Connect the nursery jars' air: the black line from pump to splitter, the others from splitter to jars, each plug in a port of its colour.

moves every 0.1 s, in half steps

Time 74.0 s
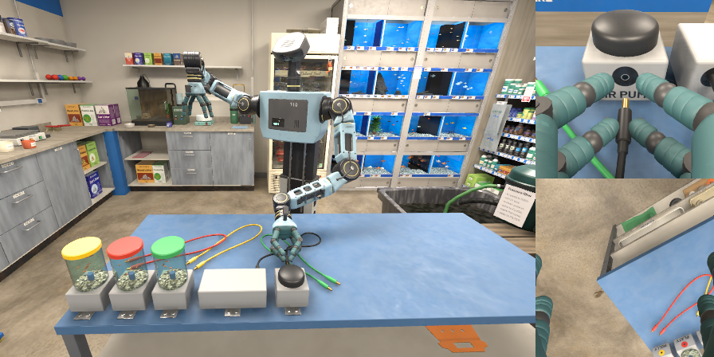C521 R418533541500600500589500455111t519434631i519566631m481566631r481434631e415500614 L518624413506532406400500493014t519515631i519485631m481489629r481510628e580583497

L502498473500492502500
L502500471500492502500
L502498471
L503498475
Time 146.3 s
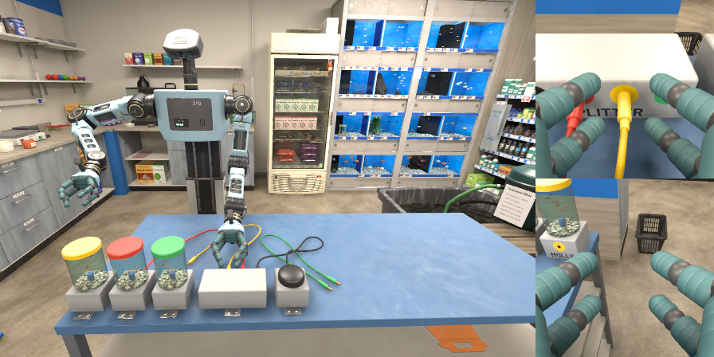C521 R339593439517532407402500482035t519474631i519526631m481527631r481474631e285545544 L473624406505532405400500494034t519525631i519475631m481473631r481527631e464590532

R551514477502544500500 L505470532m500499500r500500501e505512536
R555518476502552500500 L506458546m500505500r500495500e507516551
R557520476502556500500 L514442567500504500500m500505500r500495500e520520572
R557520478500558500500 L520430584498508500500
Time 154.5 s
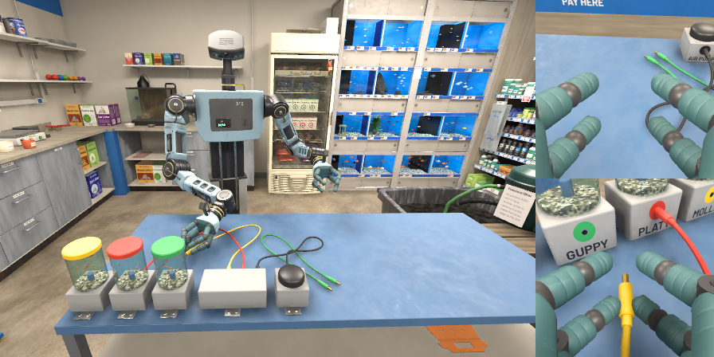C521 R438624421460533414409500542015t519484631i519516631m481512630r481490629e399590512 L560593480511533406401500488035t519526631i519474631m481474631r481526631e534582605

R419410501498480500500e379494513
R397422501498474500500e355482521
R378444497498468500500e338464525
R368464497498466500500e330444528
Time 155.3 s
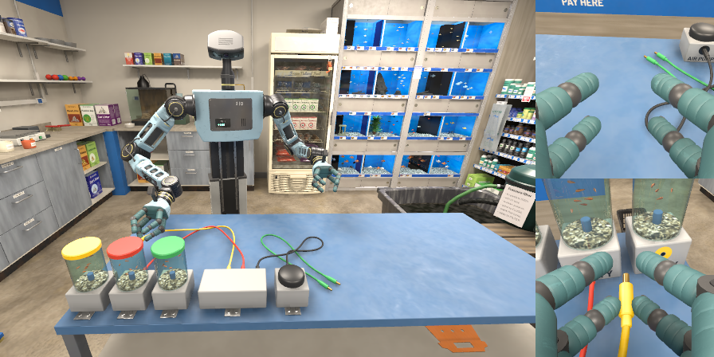C521 R404611418490532406401501511015t519484631i519516631m481512630r481490629e353575519 L560593480511533406401500488035t519526631i519474631m481474631r481526631e534582605

R392542463500470500500
R407550457500474500500
R433550455502482502500
R454546458
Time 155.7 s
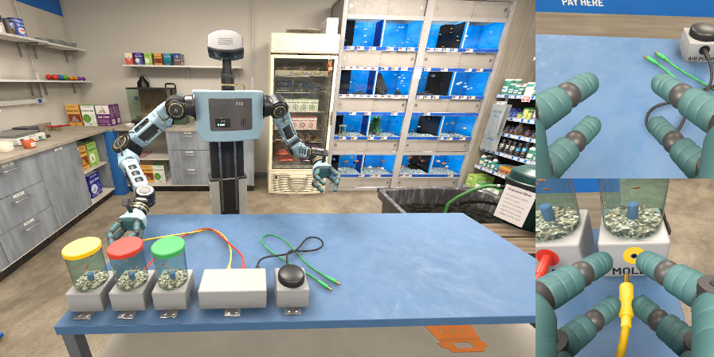C521 R387619410505533406400500495015t519484631i519516631m481512630r481490629e345568519 L560593480511533406401500488035t519526631i519474631m481474631r481526631e534582605

R475538465
R488526473
R498514484
R499506494500500500500
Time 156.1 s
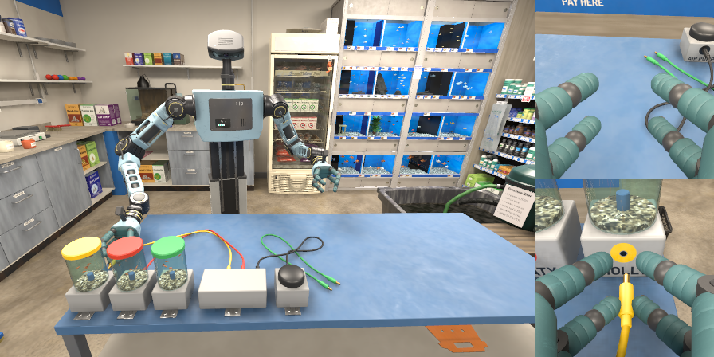C521 R385623406505533406400500494015t519484631i519516631m481512630r481490629e348570517 L560593480511533406401500488035t519526631i519474631m481474631r481526631e534582605

hold
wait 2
Rm500491498r500510496
Rm500480489r500519489
hold
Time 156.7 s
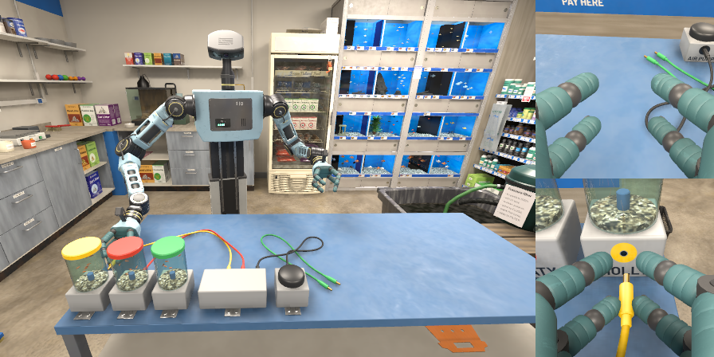C521 R385624406505533406400500494015t519484631i519516631m481512630r481490629e349571517 L560593480511533406401500488035t519526631i519474631m481474631r481526631e534582605

hold
Rm500482490r500519488
hold
hold
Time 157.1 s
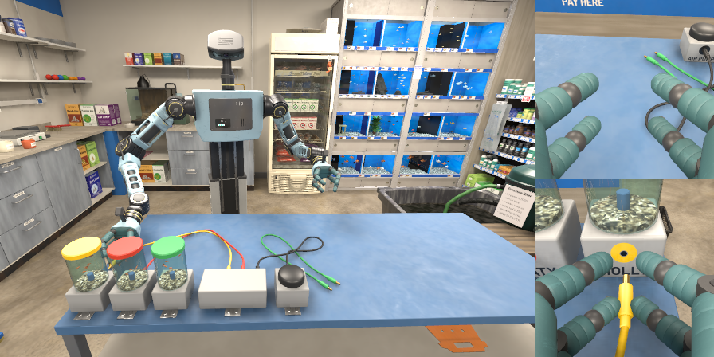C521 R385624406505533406400500494015t519484631i519516631m481512629r481489629e349571517 L560593480511533406401500488035t519526631i519474631m481474631r481526631e534582605

hold
hold
R501498494500498500500
R500498486500496500500
R501496478
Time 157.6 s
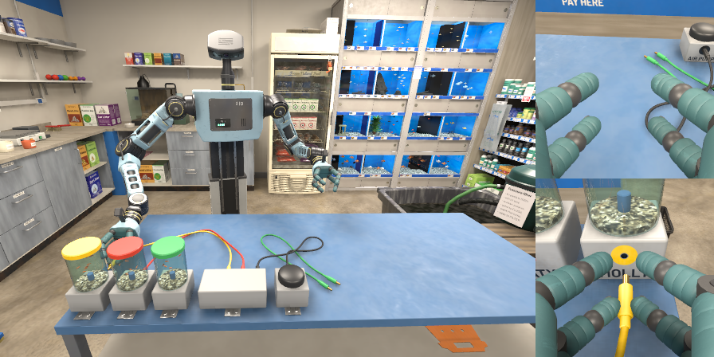C521 R385624405506533406400500493015t519484631i519516631m481511629r481489628e349571517 L560593480511533406401500488035t519526631i519474631m481474631r481526631e534582605

R503496475500496500500
R503496475
R503498479
R502498484
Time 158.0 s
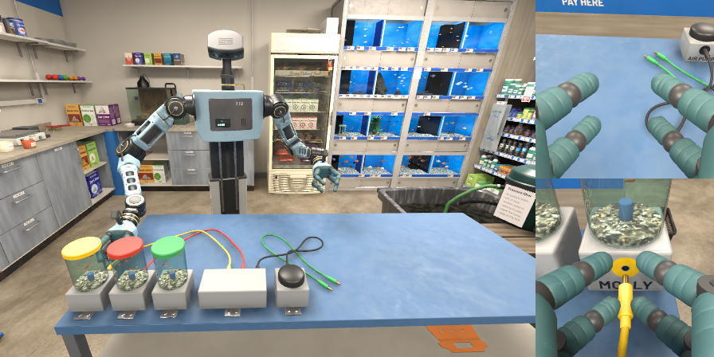C521 R386624400508533406400500492015t519484631i519516631m481511629r481489628e351571514 L560593480511533406401500488035t519526631i519474631m481474631r481526631e534582605

R500498486
R500498488
R501498490
R501496490504498499500
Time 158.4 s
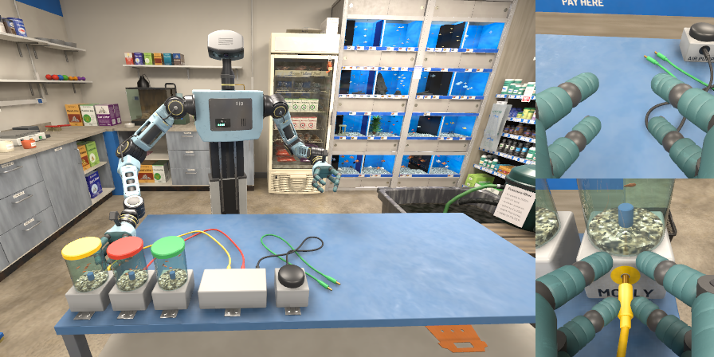C521 R386623398508533406400500492015t519484631i519516631m481511629r481489628e352572512 L560593480511533406401500488035t519526631i519474631m481474631r481526631e534582605

R501496490
R500496488504500499500
R500496484502500500500
R501498482
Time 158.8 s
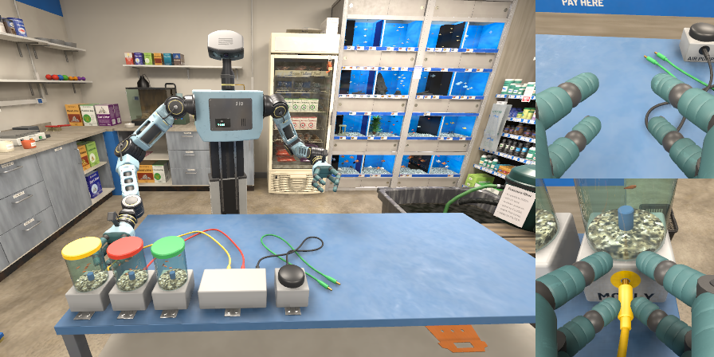C521 R386623397508535407400501491015t519484631i519516631m481511628r481490628e352571510 L560593480511533406401500488035t519526631i519474631m481474631r481526631e534582605

R502498484
R500498488
hold
hold
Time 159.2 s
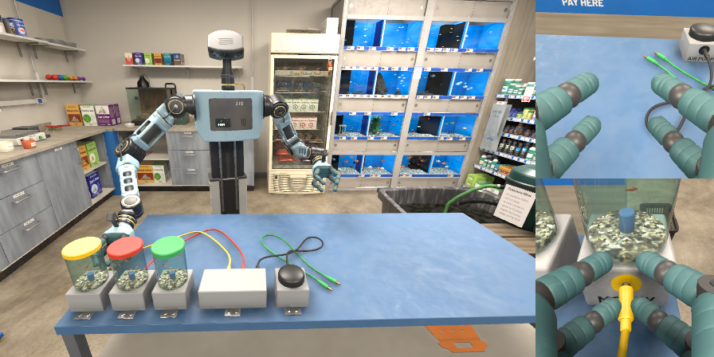C521 R386623396508536407400501491015t519484631i519516631m481512628r481490627e352571509 L560593480511532406401500488035t519526631i519474631m481474631r481526631e534582605

hold
R500498498m500491496r500510496
R499498504m500499500r500500501
R499498506t500498500i500502500m500502500r500498500
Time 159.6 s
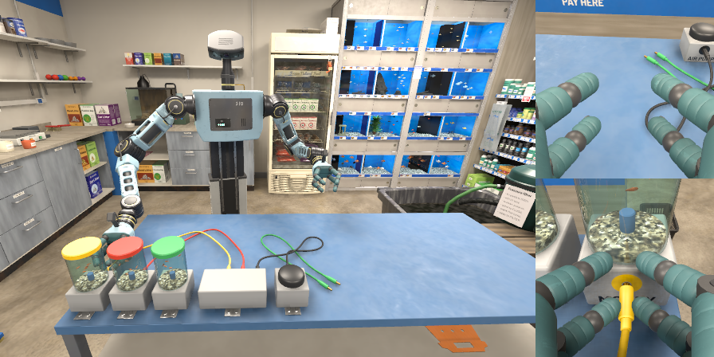C521 R386623396508536407400501491015t519484631i519516631m481513629r481489628e352570510 L560593480511533406401500488035t519526631i519474631m481474631r481526631e534582605

Rt500496500i500504500m500503500r500497500
R499498508m500502500
R498500512498502498500t500498500
R499500518496502499500m500499500
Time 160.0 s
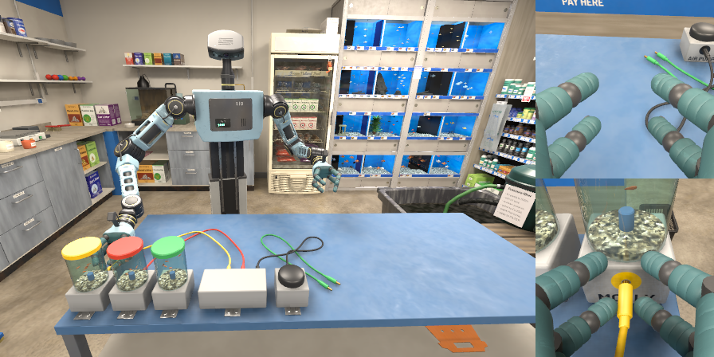C521 R386623397508535407400501492022t519481631i519519631m481515629r481486628e352571510 L560593480511533406401500488035t519526631i519474631m481474631r481526631e534582605

R499502522494504501500
R499502520
R499502518494504501500
Rt500499500i500501500
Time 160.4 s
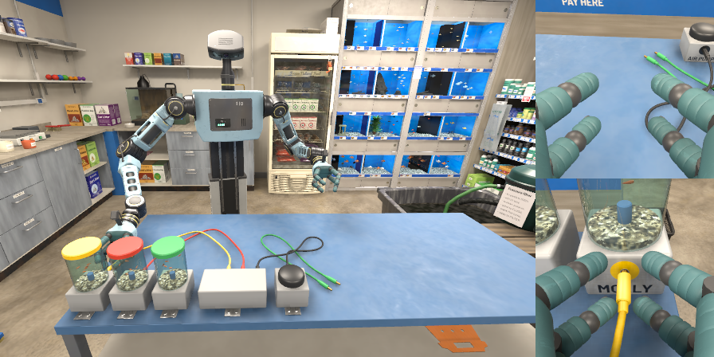C521 R386624400506533406400500494022t519481631i519520631m481514628r481486628e352572513 L560593480511533406401500488035t519526631i519474631m481474631r481526631e534582605

Rm500503501r500497502
Rm500505502r500496502
Rm500505502r500495503
Rm500504502r500496502
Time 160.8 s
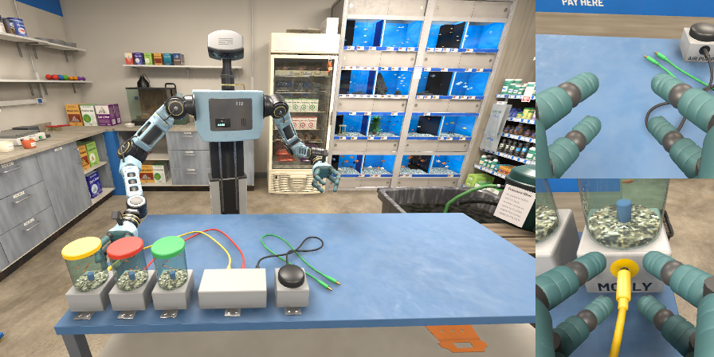C521 R386624400506532405400500494024t519480631i519520631m481518630r481482630e352573514 L560593480511533406401500488035t519526631i519474631m481474631r481526631e534582605

Rr500497501
Rm500491501r500508501
Rm500475488r500525488
Rm500475488r500525488
Rm500476486r500524486
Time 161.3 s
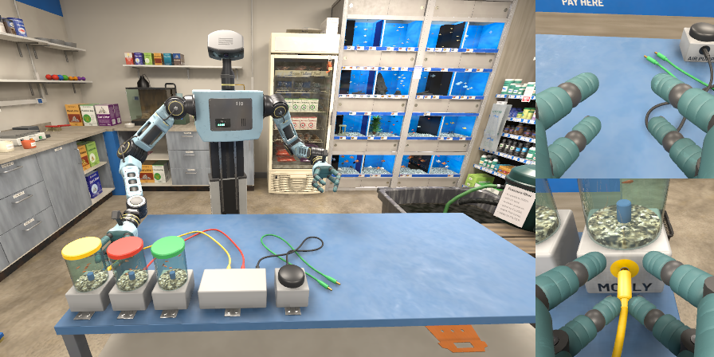C521 R386624400506532405400500494024t519480631i519520631m481509629r481490629e352573514 L560593480511533406401500488035t519526631i519474631m481474631r481526631e534582605

Rm500476486r500524486
hold
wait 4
R498498498
R497496492
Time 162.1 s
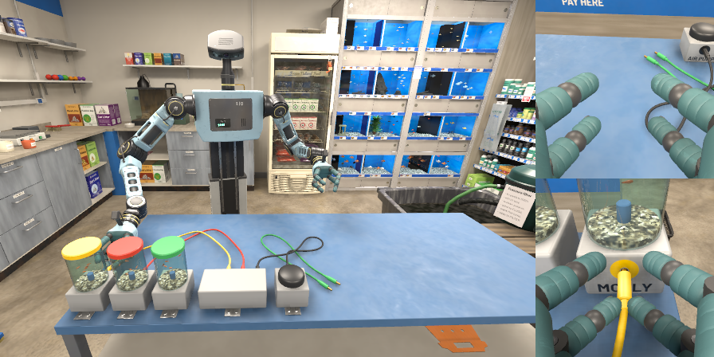C521 R386624400506532405400500494024t519480631i519520631m481509629r481490629e352573514 L560593480511533406401500488035t519526631i519474631m481474631r481526631e534582605

R497496482
R500498472
R501498464498500500500
R500500458
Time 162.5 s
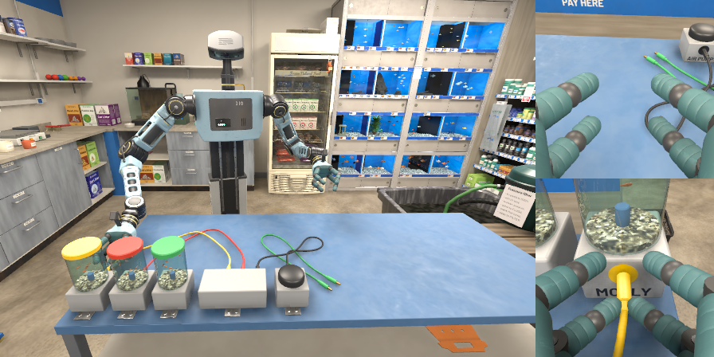C521 R386624399506532406400500494024t519480631i519520631m481509628r481490628e353573512 L560593481511532406401500488035t519526631i519474631m481474631r481526631e534582605

R502500457
R500500458
R500500458
R498500460
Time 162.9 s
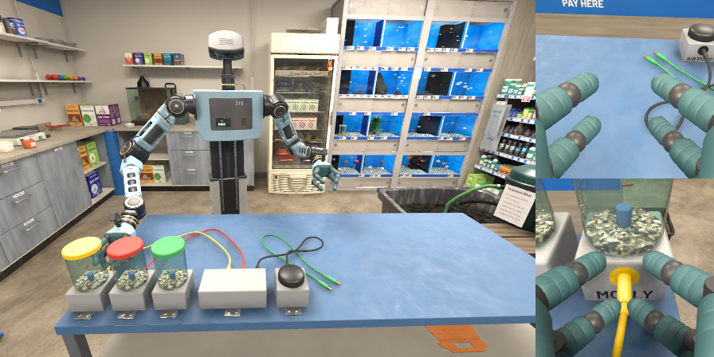C521 R386624398506533406400501494024t519480631i519520631m481509627r481490627e355573511 L560592482511532406401500488035t519526631i519474631m481474631r481526631e534582605

R498498474
R496498486
R496498499
R497496507
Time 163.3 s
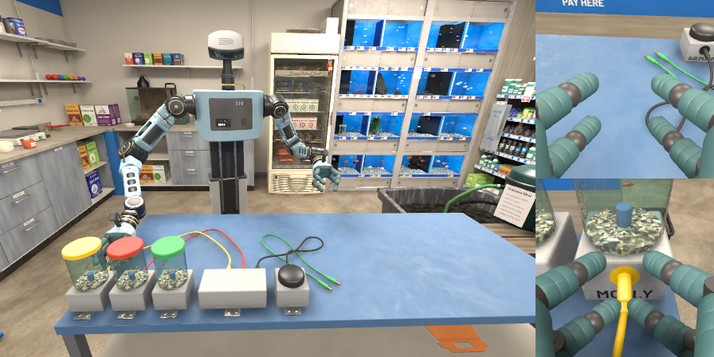C521 R386624398506533406400500494024t519480631i519520631m481509627r481490627e354573511 L560593480511532406401500488035t519526631i519474631m481474631r481526631e534583604

R497496510
R498496512
hold
hold
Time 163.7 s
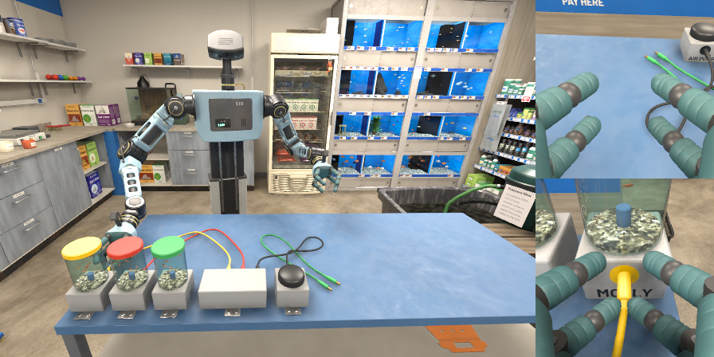C521 R386624399506532405400500494024t519480631i519520631m481509628r481490628e353573513 L560593479511533406401500488035t519526631i519474631m481474631r481526631e534582605

hold
hold
R499498508t500496500i500504500m500497498r500504498
R498498512t500494500i500506500m500522503r500480503
R499492518m500526502r500477502
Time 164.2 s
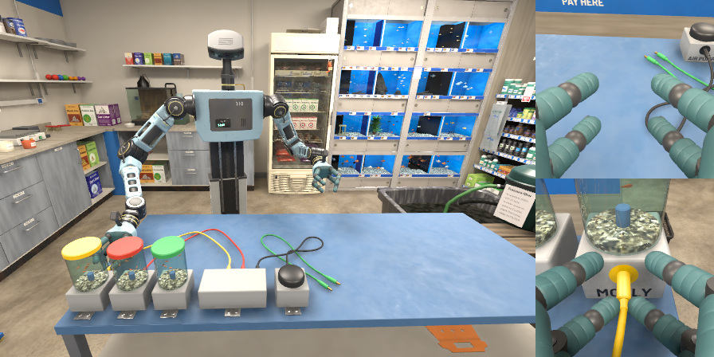C521 R386623399506531405400500494027t519478631i519522631m481510629r481489629e352573514 L560593480511533406401500488035t519526631i519474631m481474631r481526631e534582605

R499482524r500477502
R507468533m500507500r500493500
R517458546m500497500r500502500
R537448563500492500500
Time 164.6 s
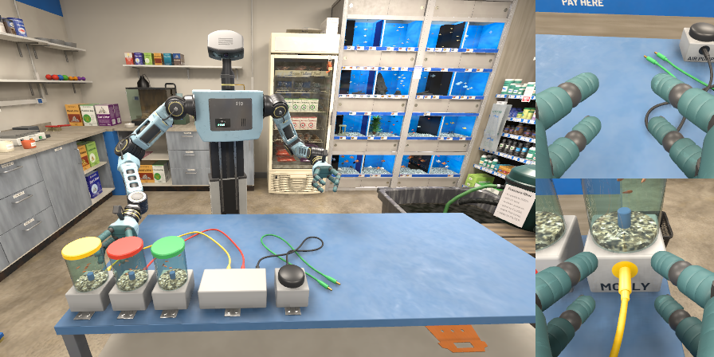C521 R386620404506531405400500494036t519474631i519526631m481530631r481470631e348570516 L560593480511533406401500488035t519526631i519474631m481474631r481526631e534582605

R557444577500484500500r500504500
R578446582500474500500
R594454580500468500500
R605462574500466500500
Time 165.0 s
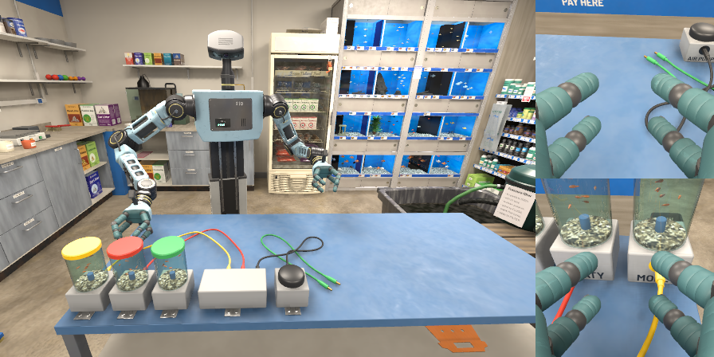C521 R397611416516532406401500484036t519474631i519526631m481527631r481473631e341562519 L560593480511533406401500488035t519526631i519474631m481474631r481526631e534582605

R615470570500466500500
R618476566500466500500
R622482561500468500500
R625486557500472500500
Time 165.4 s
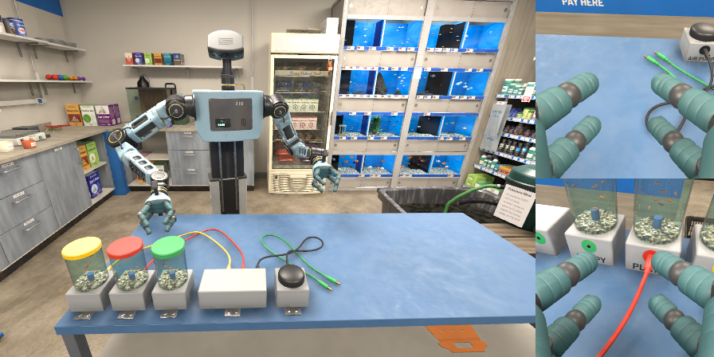C521 R413608425530532410405500469036t519474631i519526631m481526631r481473631e341562519 L560593480511533406401500488035t519526631i519474631m481474631r481526631e534582605

R627490555500474500500
R626490551500478500500
R620494548500480498500
R609494541500484498500
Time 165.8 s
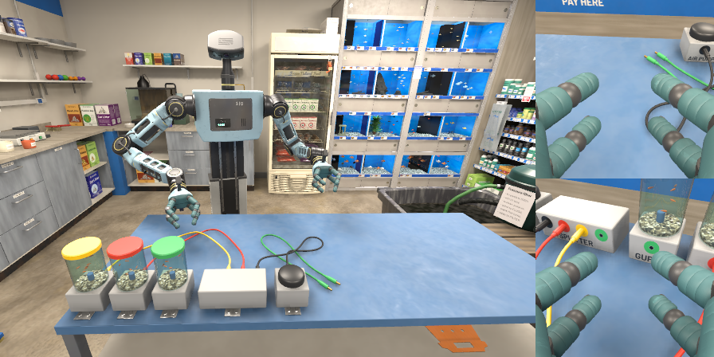C521 R435606434542532415410500455036t519474631i519526631m481526631r481473631e347569517 L560593480511533406401500488035t519526631i519474631m481474631r481526631e534582605

R592498535500488500500
R573498528500492500500
R553498521500494500500
R534498513
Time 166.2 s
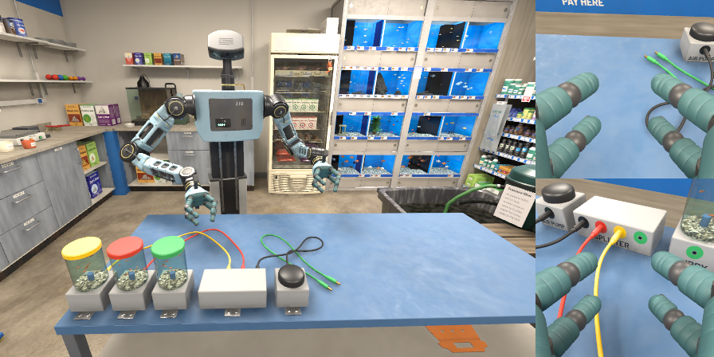C521 R448606439546532417413500451036t519474631i519526631m481526631r481473631e354575516 L560593480511533406401500488035t519526631i519474631m481474631r481526631e534582605

hold
hold
hold
hold
R498500502 B500501500
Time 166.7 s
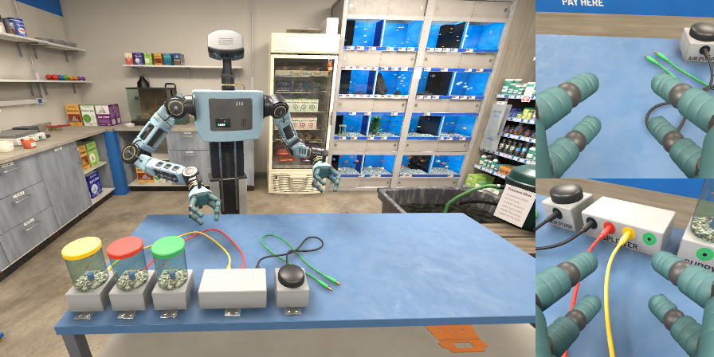C521 R450606440547532418413500450036t519474631i519526631m481526631r481473631e355576515 L560593480511533406401500488035t519526631i519474631m481474631r481526631e534582605

B502507500
B505519500
B509533500
B513545501
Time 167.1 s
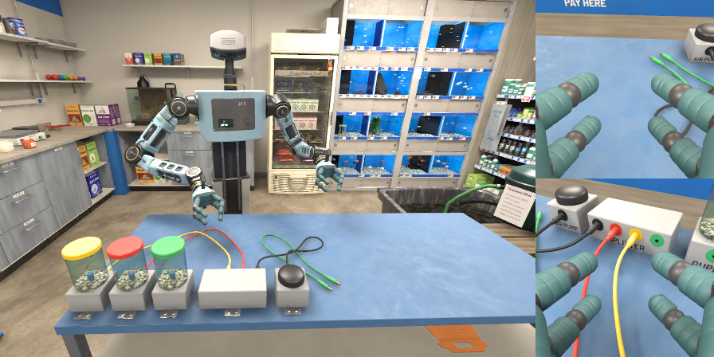C521 R456606440548532418413501450036t519474631i519526631m481526631r481473631e363576516 L566592480511533406401500488035t519526631i519474631m481474631r481526631e542582605

B515554501
B516558501
B516558500
B515553500
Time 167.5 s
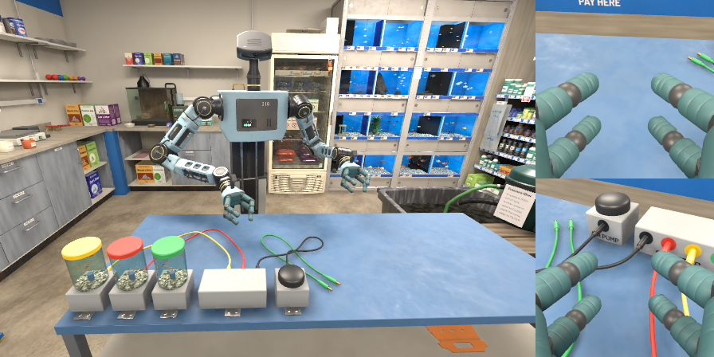C521 R483606442547532418414500450036t519474631i519526631m481526631r481473631e387576517 L593593482511533406401499488035t519526631i519474631m481474631r481526631e566582607

B513546500
B510535501
B506522501
B502509500
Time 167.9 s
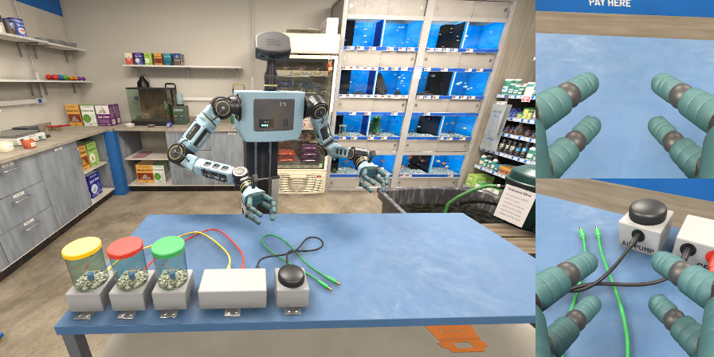C521 R499606443547532418414500450036t519474631i519526631m481526631r481473631e403576518 L609593483511533406401499488035t519526631i519474631m481474631r481526631e582582608

hold
hold
hold
hold
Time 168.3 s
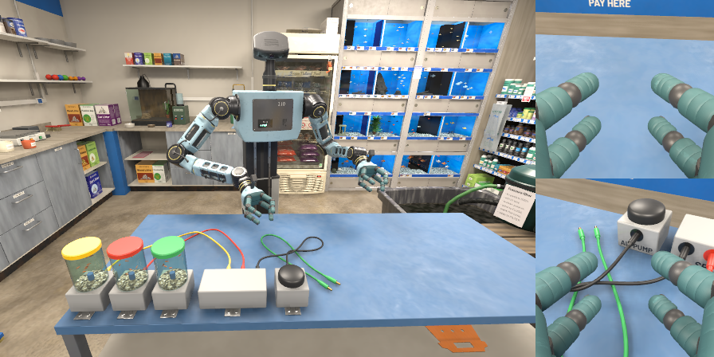C521 R498606443548532418414500450036t519474631i519526631m481526631r481473631e404576518 L608593483512533406401500488035t519526631i519474631m481474631r481526631e582582608

hold
hold
hold
hold
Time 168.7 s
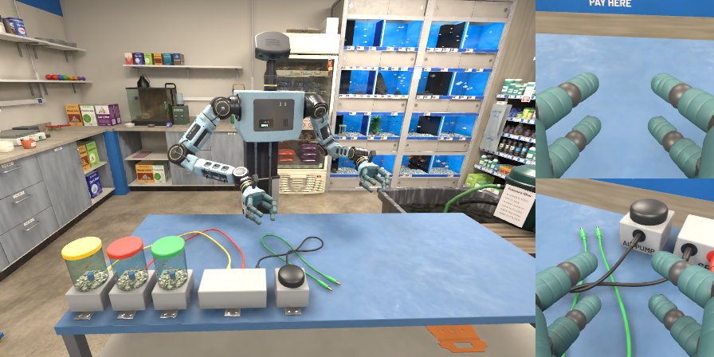C521 R499606443548532418414500450036t519474631i519526631m481526631r481473631e404576518 L609593483511533406401500488035t519526631i519474631m481474631r481526631e583582608

hold
hold
R500502502t500501500i500498500m500499500r500501500
R500512502t500511500i500489500m500489500r500511500
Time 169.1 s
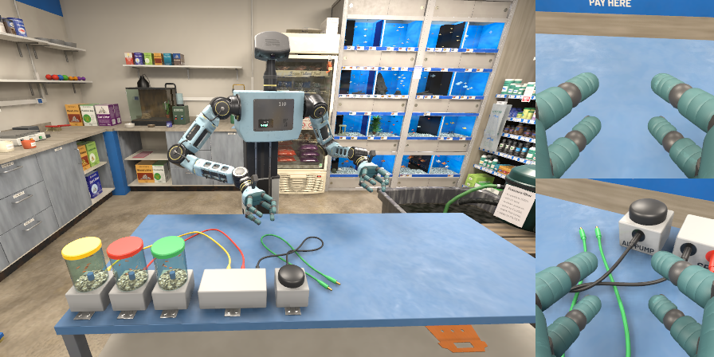C521 R499606443548532418414500450036t519474631i519526631m481526631r481473631e404576518 L609593483511533406401500488035t519526631i519474631m481474631r481526631e583582608

R498526502t500512497i500481495m500482495r500518495
R498546500t500504500i500496500m500496500r500504500
R498560500t500502500i500497500m500497500r500503500
R498572498t500517493i500475487m500476488r500525488
